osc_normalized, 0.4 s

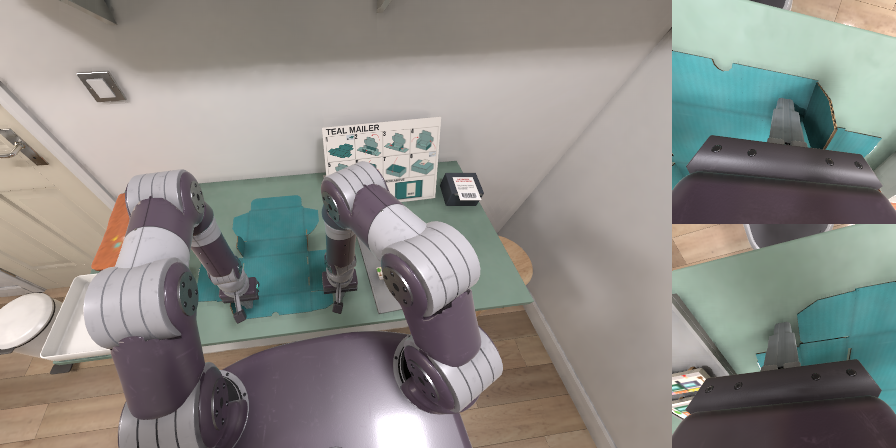R 332 -79 12, 0 0 -100, 6 100 0, 0. L 352 196 15, 0 0 -100, 5 100 0, 0. Base. Head -10 54. Camera 12 -11 842, 57 -10 -81, -17 -98 0

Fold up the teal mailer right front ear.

[0.007, 0.041, 0.031, 0.001, 0.000, -0.014, 1.00, 0.003, -0.001, -0.001, 0.000, 0.000, 0.000, 1.00, 0.000, 0.000, 0.000, 0.000, 0.000]
